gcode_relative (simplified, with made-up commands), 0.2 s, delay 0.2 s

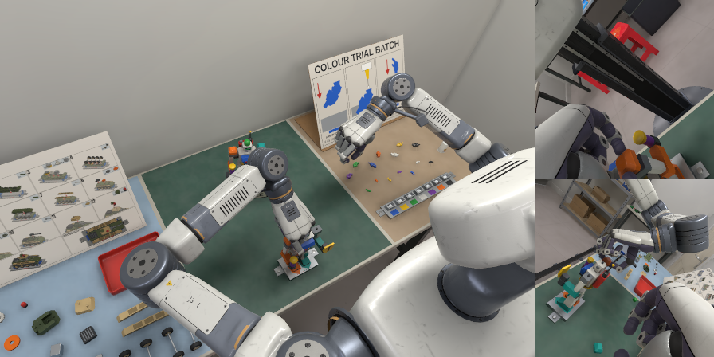R 466 -197 231, -5 25 -97, -18 95 26, 7, tips 18 31 106, 18 63 108, 7 44 74, -10 40 66, -22 39 60. L 365 39 161, 0 -17 -99, 100 1 0, 10, tips 19 -29 107, 19 -63 108, 6 -44 63, -10 -43 56, -22 -42 51. Base. Camera 40 340 960, 51 -34 -79, -50 -87 5

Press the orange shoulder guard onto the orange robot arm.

T1 G91 G1 X0.0 Y0.0 Z0.0 A0.0 B0.0 C0.0 S8.2
T2 G91 G1 X0.1 Y-1.3 Z-1.2 A-0.4 B-0.5 C-1.5 S0.0
